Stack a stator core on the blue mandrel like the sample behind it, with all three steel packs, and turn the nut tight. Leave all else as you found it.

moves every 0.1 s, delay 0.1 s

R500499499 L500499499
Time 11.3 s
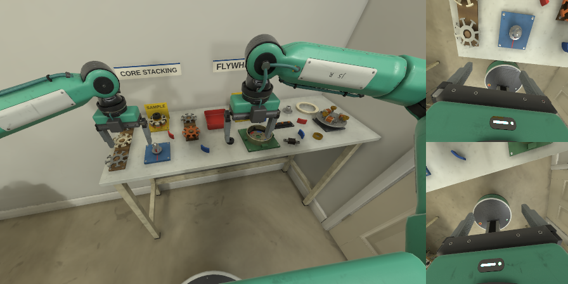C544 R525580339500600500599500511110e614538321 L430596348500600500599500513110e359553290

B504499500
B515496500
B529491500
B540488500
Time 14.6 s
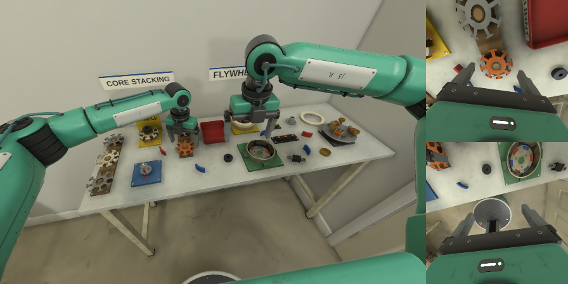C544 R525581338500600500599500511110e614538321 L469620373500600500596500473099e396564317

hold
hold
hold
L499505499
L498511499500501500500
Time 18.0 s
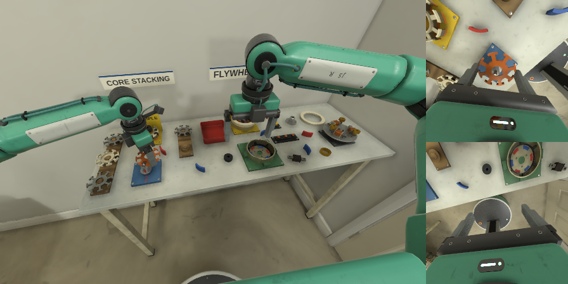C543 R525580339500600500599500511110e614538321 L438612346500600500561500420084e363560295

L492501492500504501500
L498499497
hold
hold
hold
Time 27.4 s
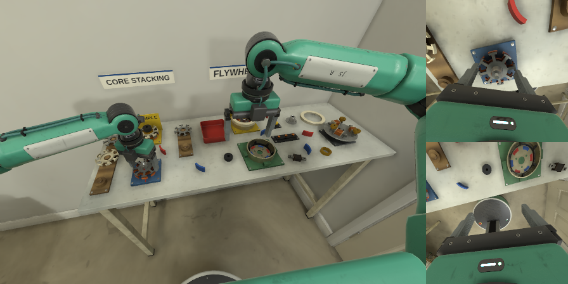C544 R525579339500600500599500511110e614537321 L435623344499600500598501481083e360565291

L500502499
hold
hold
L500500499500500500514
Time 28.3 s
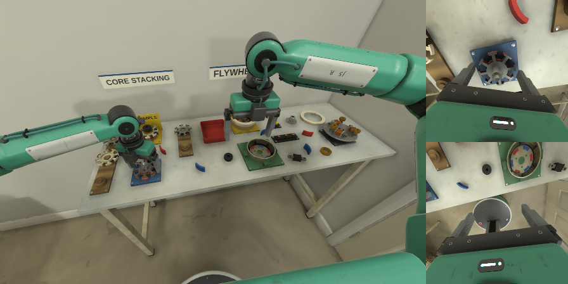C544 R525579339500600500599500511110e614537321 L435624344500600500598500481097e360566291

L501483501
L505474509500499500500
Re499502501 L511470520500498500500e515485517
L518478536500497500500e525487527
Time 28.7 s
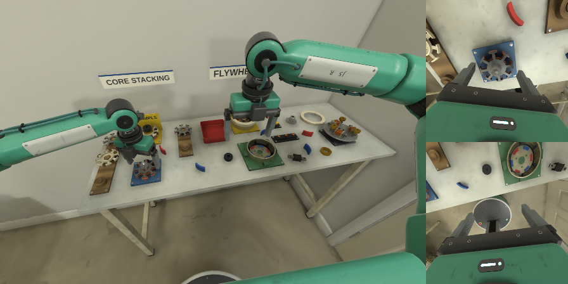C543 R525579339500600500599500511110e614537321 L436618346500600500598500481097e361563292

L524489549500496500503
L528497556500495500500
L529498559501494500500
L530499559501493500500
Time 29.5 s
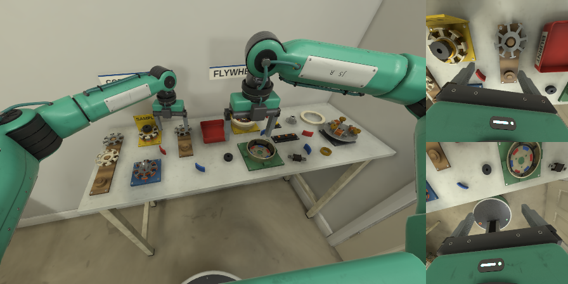C544 R525579339500600500599500511110e614537321 L457613389500600499600500496100e398559318

L511517523502498500500
L503511509
L500504502
hold
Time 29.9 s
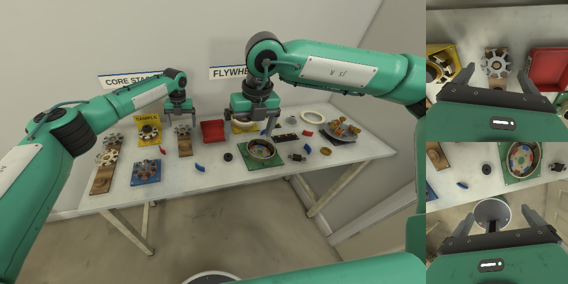C544 R525579338500600500599500511110e614537321 L463619400500600499600500499100e412562322

hold
L499505499
L499510499500501500500
L499513499
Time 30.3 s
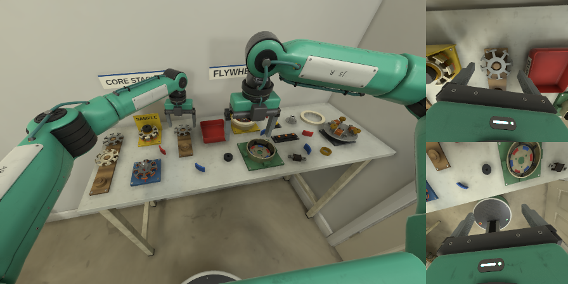C544 R525579339500600500599500511110e614537321 L463619400500600500600500499100e412563322

L499512499
L500508499
L500503499
L499500499
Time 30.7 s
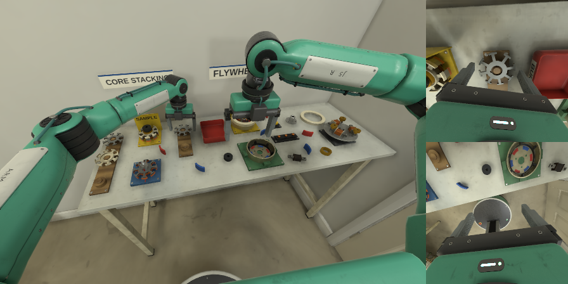C544 R525579339500600500599500511110e614537321 L463625401500600500600500498100e413565322

L499500499500500500479
hold
hold
L499499498500500500493
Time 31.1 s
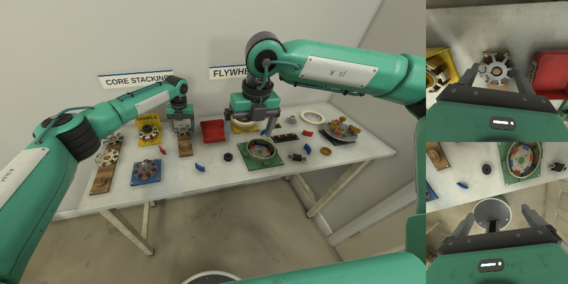C544 R525579339500600500599500511110e614537321 L463625401500600500600500498083e413566322

hold
hold
L500499499500500500504
hold
hold
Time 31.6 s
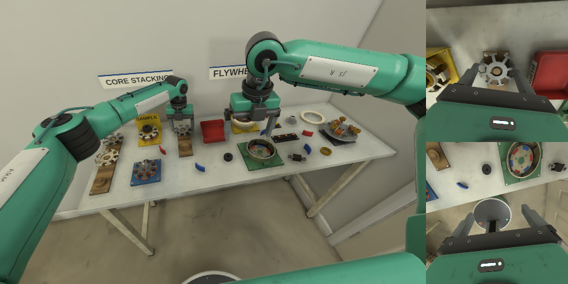C544 R525579339500600500599500511110e614537321 L463625401500600500600500498083e413566322

L499499499
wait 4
L498499498
hold
hold
hold
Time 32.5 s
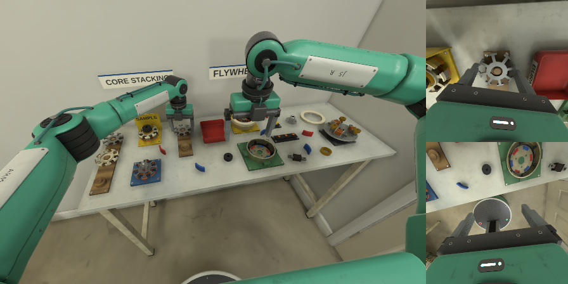C544 R525579339500600500599500511110e614537321 L463625400500600500600500498083e412566322

L500491498
L499481496500498500500
L495471489501493500500
Re499501501 L489467477500486500500e473484493
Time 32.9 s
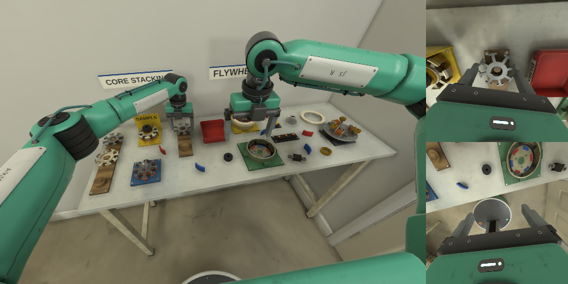C544 R525579338500600500599500511110e614537321 L463621400500600500600500499083e412564322

L481475462500475500500e457486486
L474486449500465499500
L471496442499460499500
L470498440499458499500
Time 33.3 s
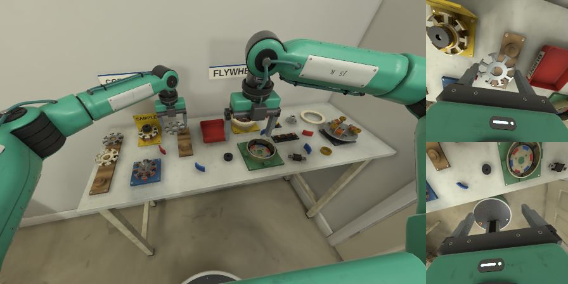C544 R525579338500600500599500511110e614537321 L456611386500600501595500532083e393559316

L470500438499457500500
L470500438499456500500e452501464
L472500442499459499500e459500465
L475499447499463499500e463501465
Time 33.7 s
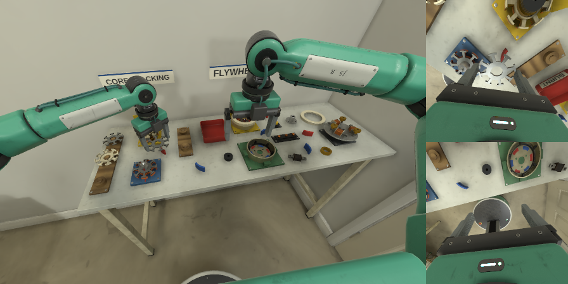C544 R525579339500600500599500511110e614537321 L443612361500600501559499581083e372560302

L482500460499474500500e476502475
L489500475499484500500
L495500488499492500500
hold
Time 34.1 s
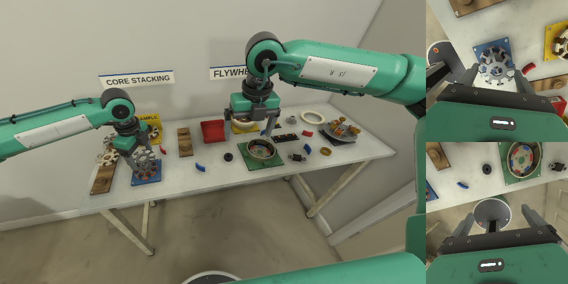C543 R525579339500600500599500511110e614537321 L435612345500600501522499597083e360560291

hold
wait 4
L501499499
hold
hold
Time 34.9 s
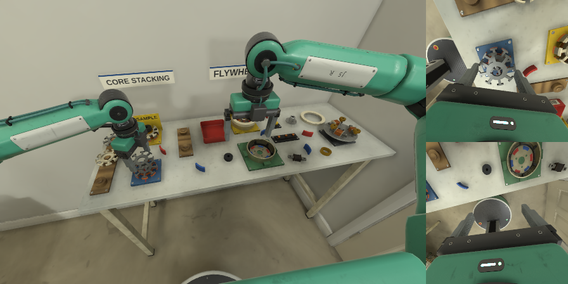C544 R525579339500600500599500511110e614537321 L435612344500600500520500598083e359561290

hold
L501501499500499500500
L501504500
L501507500
L500509499
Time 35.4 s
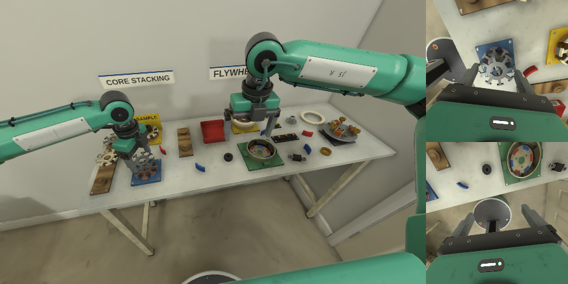C544 R525579339500600500599500511110e614537321 L435613344500600500519500598083e359561291

L500511499
L500512499
L500512499
L500511499
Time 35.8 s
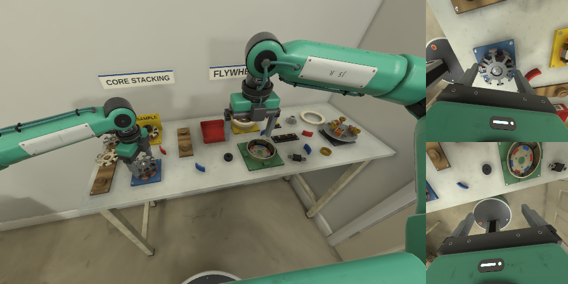C544 R525579339500600500599500511110e614537321 L435619344500600500519500598083e359563290

L501509499
L501506499
L500503499
L500502499
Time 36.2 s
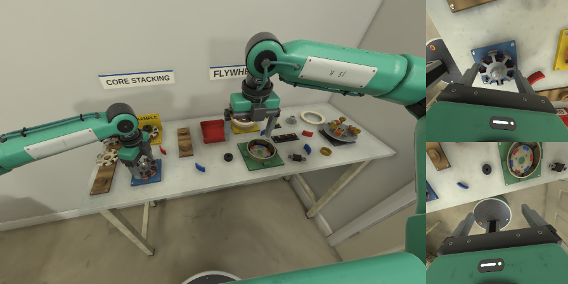C544 R525579339500600500599500511110e614537321 L435622344500600500519500598083e360566290

hold
hold
L501500499501500500514
hold
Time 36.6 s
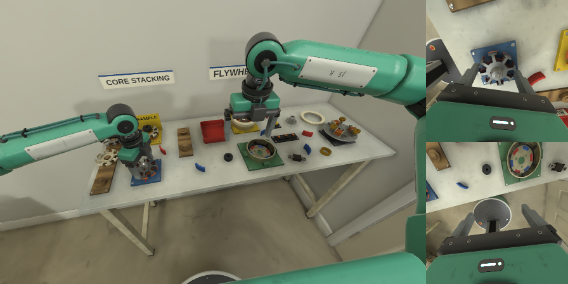C543 R525579339500600500599500511110e614537321 L435623344500600500519500598084e359566290

L500499499500500500500
hold
L500497499
L500491499
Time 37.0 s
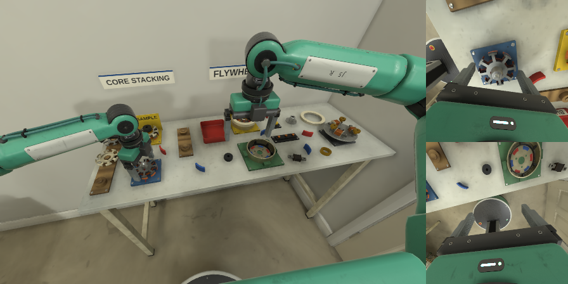C544 R525579339500600500599500511110e614537321 L435623344500600500519500598097e359566290

L498483501
L492476507500502500500
L483473514500504500500e497485498
L469480525500507500500
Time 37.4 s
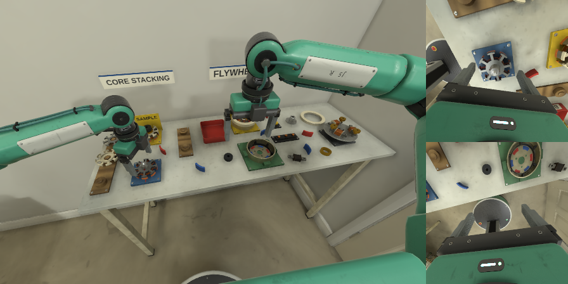C543 R525579339500600500599500511110e614537321 L433615346500600500521500598097e359563290

L459490534500509500503
L452497540500512500500
L449499542500515501500
L449500543501516501500e505497506
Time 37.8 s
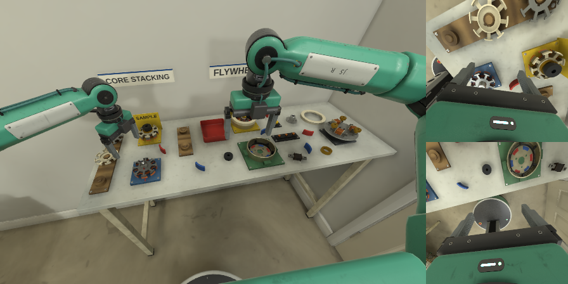C543 R525578339500600500599500511110e614537321 L415610361500600499536500593100e358559288

L450501542501515500500
L452505540501513500500
L457512536501510501500
L468516527501507501500
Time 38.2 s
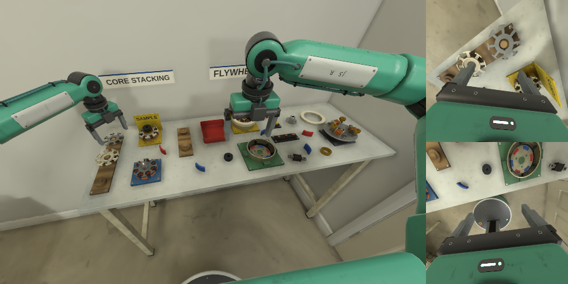C543 R525579339500600500599500511110e614537321 L395613379501600500554500584100e360560291

L480517516500504501500
L491510506501502501500
L498503502501501501500
hold
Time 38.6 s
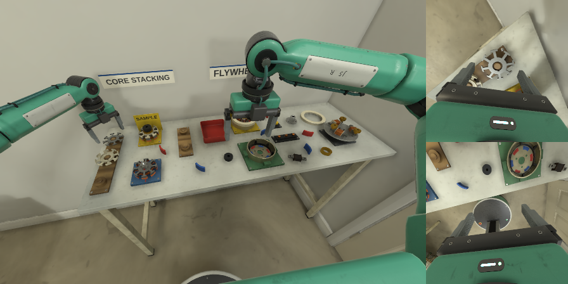C544 R525579339500600500599500511110e614537321 L387618385500600500558500581100e363562295

hold
L501500499
hold
hold
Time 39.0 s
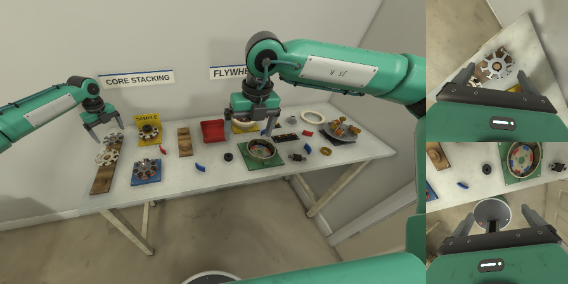C544 R525579339500600500599500511110e614537321 L387619385500600500558500581100e364563295

L501499499
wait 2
L501504499
L501509499500501500500
L501512499
L501511499
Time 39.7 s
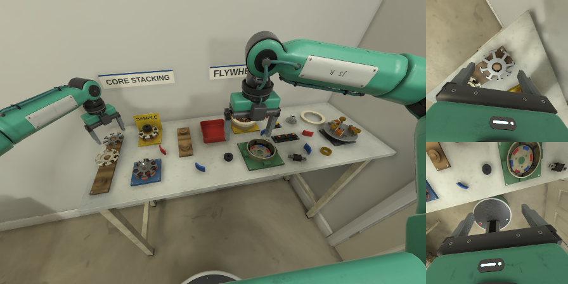C544 R525579339500600500599500511110e614537321 L387621385500600500559500581100e364564295

L501508499
hold
L500500499
L500499499500500500479
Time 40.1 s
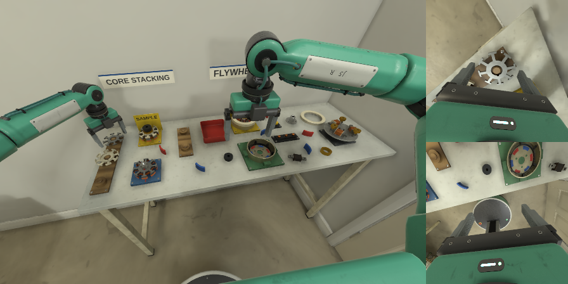C544 R525579339500600500599500511110e614537321 L388625385500600500559500581100e364565295

hold
hold
L501499499500500500493
hold
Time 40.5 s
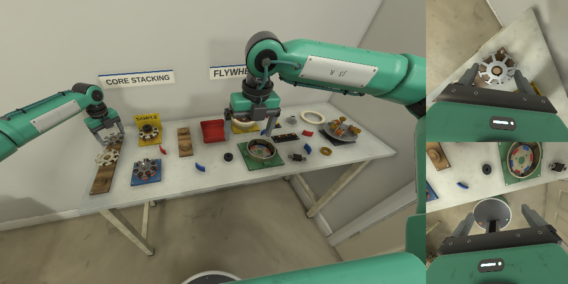C544 R525579339500600500599500511110e614537321 L387625385500600500559500581083e364565295

hold
L500499499500500500504
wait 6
L500498499
hold
hold
L500498499
hold
L500497499
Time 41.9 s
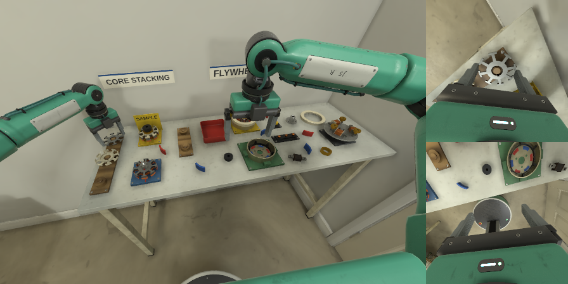C544 R525579339500600500599500511110e614537321 L387625385500600500559500581083e364565295

L501491499e502495502
L502482498501501500500e500490501
L509472492501505500500
L519467483500511500500
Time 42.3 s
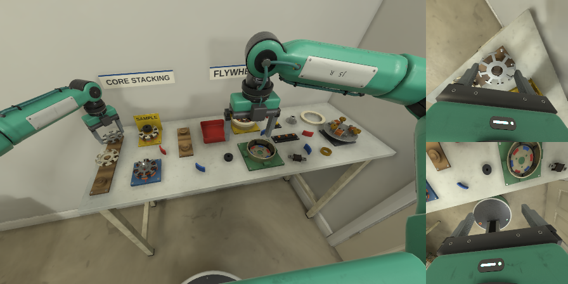C544 R525579339500600500599500511110e614537321 L388620385500600500560500580083e364563295

L532475472499520500500
L542487464499527500500
L549496458500533500500e492498491
L551498455500536500500
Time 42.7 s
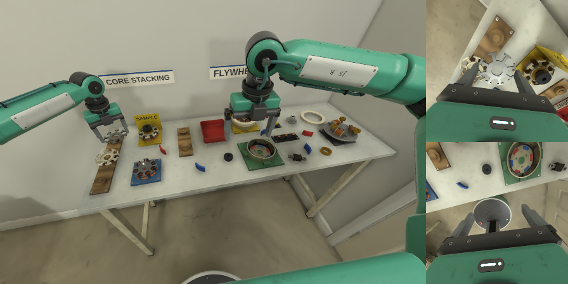C544 R525579339500600500599500511110e614537321 L402612373500600500582500557083e360560291

L552499455499538500500
L552499455499537500500
L550500458499534499500
L544500462499529499500e506501507
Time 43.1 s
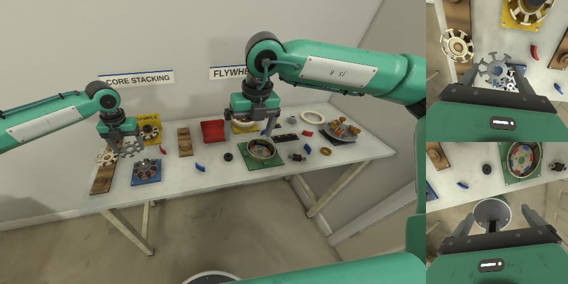C544 R525579339500600500599500511110e614537321 L423611354499600501600501508083e357560288

L533500471499521500500e505498507
L521499481500512500500
L510500491499506500500
hold
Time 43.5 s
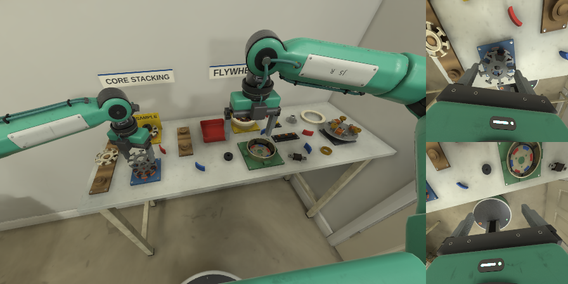C544 R525578339500600500599500511110e614537321 L435611344500600501598500481083e359559290

hold
hold
L500500499
L500503499501499500500
L501506499
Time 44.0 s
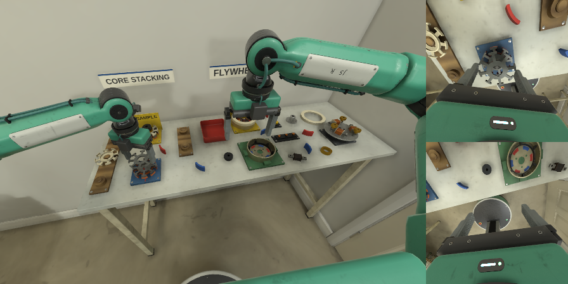C544 R525578339500600500599500511110e614537321 L435611344500600500598500480083e359559291

L501508499
L500510499
L500512499
L500511499
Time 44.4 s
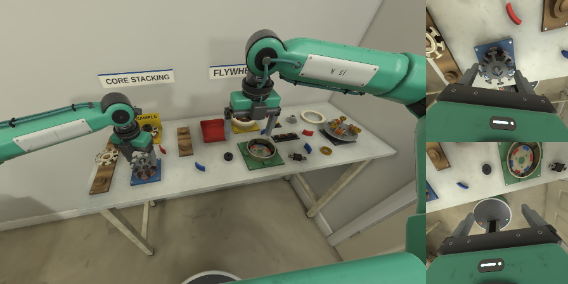C544 R525578339500600500599500511110e614537321 L435615344500600500598500481083e359561291

L500509499
L500508499
L500506499
L500503499
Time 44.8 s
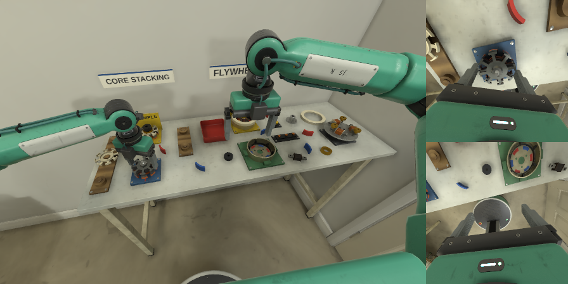C544 R525578339500600500599500511110e614537321 L435619344499600500598501481083e359563290

L501501499
hold
hold
L500500499500500500514
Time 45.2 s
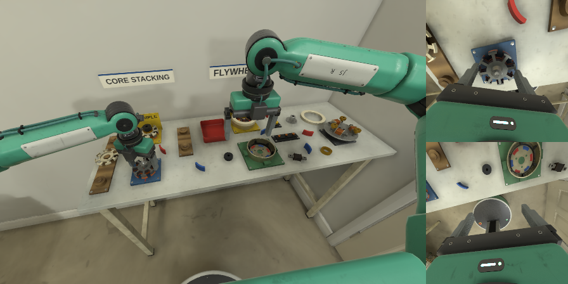C543 R525578339500600500599500511110e614537321 L435621344500600500598500481083e359564290

hold
hold
hold
L500497499
L500491499
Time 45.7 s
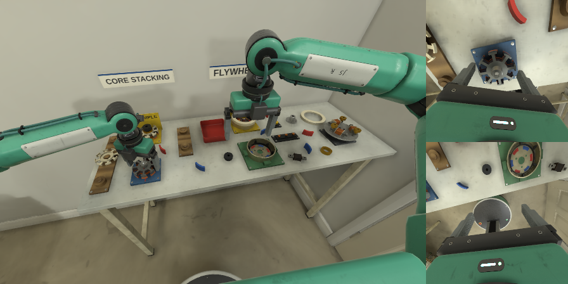C544 R525578339500600500599500511110e614537321 L435621344500600500598500481097e359564290

L499484500
L491478502500498500500
L481476505500496500500
L466483510500493500500
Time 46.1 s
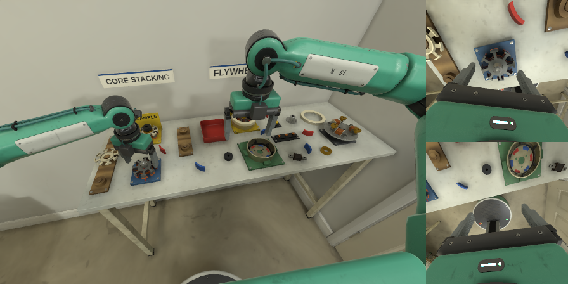C544 R525578339500600500599500511110e614537321 L433615344500600500598500482097e359561290

L453491515500489500503e486493482
L444498518500486500500
L441500519500485500500
L444505518500486500500
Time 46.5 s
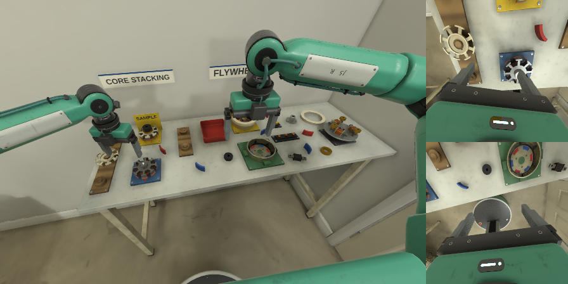C543 R525579339500600500599500511110e614537321 L416611350500600500600500496100e353559282

L451509516500488500500
L465513511501492500500
L478514507501495501500
L490509503
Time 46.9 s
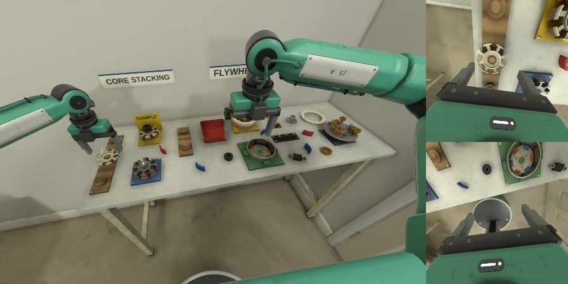C544 R525579339500600500599500511110e614537321 L395615357501600500599499513100e349561276

hold
L501499499
hold
L501500499e502497503
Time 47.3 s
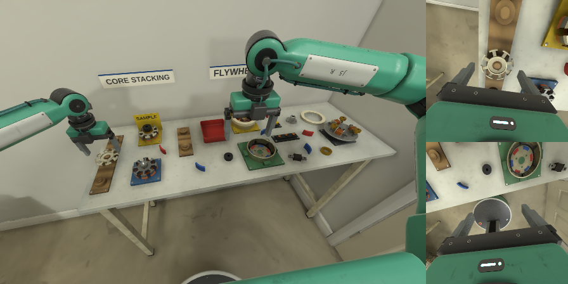C544 R525579339500600500599500511110e614537321 L393617358500600500599500515100e349562276

L501505499
L501510499
L501514498
L501512499
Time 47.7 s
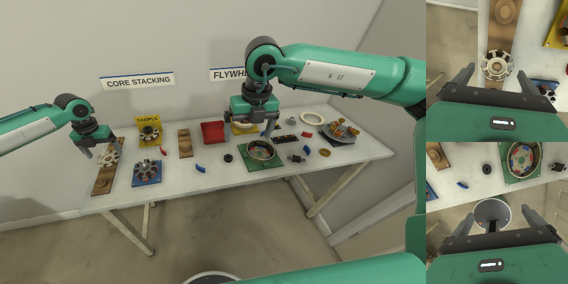C543 R525581339500600500599500511110e614538321 L393622358500600500599500515100e349564276

L501508499
L501503499
hold
L500499500500500500481
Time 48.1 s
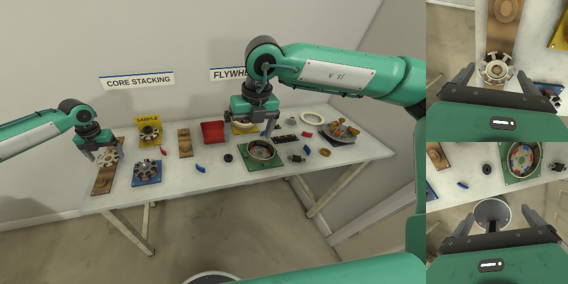C543 R525581339500600500599500511110e614538321 L393626358500600500599500515100e349566276

hold
L501499499
L501499499500500500496
hold
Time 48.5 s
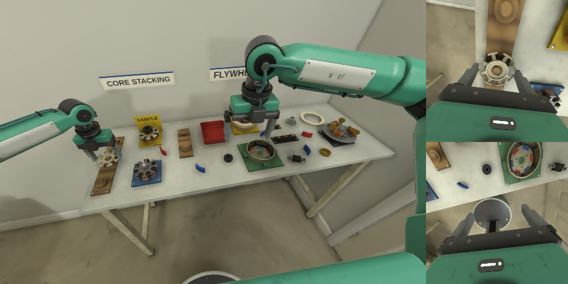C544 R525581339500600500599500511110e614538321 L393626358500600500599500515084e349566276

L500499499500500500495
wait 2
L501492499
L502484498
L510473496500502500500
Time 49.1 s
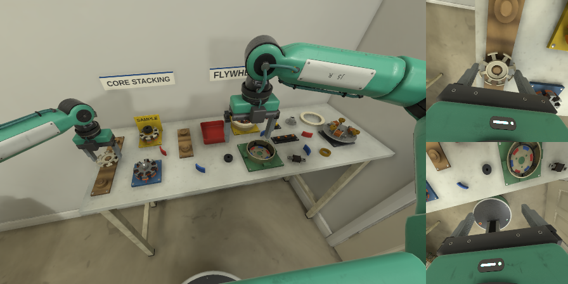C544 R525581339500600500599500511110e614538321 L393625358500600500599500515083e349565276

L520468493500505500500
L535473488500508500500e506489511
L547485484500510500500e509493515
L556494481500513500500e512497519
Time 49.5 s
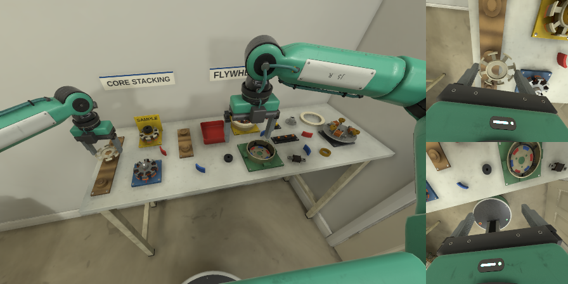C543 R525581339500600500599500511110e614538321 L401614356500600500600500509083e350561278

L559498480500515500500
L556499481500514500500
L550499483500512499500
L537499486499508499500
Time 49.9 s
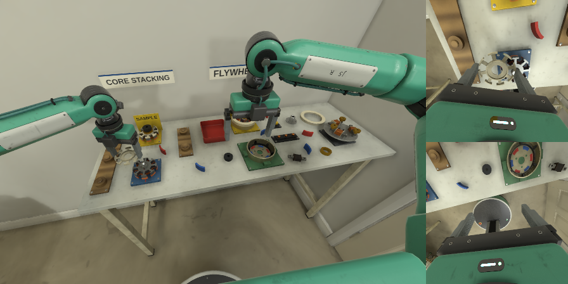C544 R525579339500600500599500511110e614537321 L424611348499600501599501489083e355559286

L522499491499505500500
L510499496
L504500498
hold
